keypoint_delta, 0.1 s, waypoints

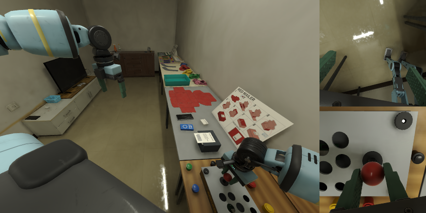R 309 542 200, 0 100 0, -30 0 95, 33. L -211 234 434, 0 100 0, 89 0 -45, 110. Base. Camera 648, 0 59 81, 100 0 0

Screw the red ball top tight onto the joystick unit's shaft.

R498500500466500506535500495 L500500501499500498499501498 B500500500
